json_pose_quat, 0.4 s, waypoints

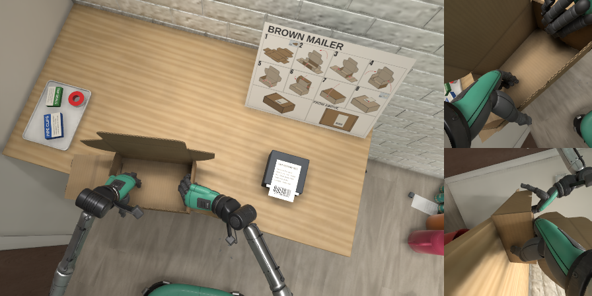R 627 49 887, 60 32 -73, -25 94 21, 5, tips 19 37 124, 20 58 123, 4 57 124, -13 57 121, -27 59 110. L 558 232 891, -31 5 -95, -94 13 32, 88, tips 15 4 125, 21 -98 125, 3 -99 125, -12 -98 122, -28 -98 106. Base. Camera 504 -62 1874, 25 4 -97, 15 -99 0
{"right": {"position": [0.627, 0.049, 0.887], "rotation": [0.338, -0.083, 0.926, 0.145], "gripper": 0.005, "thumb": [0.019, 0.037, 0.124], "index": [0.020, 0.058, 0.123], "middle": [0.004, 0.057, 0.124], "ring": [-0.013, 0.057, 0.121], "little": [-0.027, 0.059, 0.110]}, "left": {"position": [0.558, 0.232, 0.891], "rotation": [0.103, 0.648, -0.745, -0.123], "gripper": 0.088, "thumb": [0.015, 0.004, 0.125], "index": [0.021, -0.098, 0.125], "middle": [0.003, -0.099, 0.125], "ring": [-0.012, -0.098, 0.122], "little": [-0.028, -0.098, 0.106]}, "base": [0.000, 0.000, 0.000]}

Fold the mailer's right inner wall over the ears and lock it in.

{"right": {"position": [0.627, 0.049, 0.878], "rotation": [0.345, -0.099, 0.919, 0.164], "gripper": 0.000, "thumb": [0.018, 0.066, 0.112], "index": [0.020, 0.051, 0.121], "middle": [0.005, 0.053, 0.122], "ring": [-0.013, 0.054, 0.120], "little": [-0.027, 0.059, 0.109]}, "left": {"position": [0.561, 0.229, 0.917], "rotation": [0.152, 0.645, -0.729, -0.172], "gripper": 0.080, "thumb": [0.015, -0.005, 0.126], "index": [0.021, -0.093, 0.126], "middle": [0.004, -0.099, 0.125], "ring": [-0.012, -0.094, 0.122], "little": [-0.028, -0.095, 0.108]}}
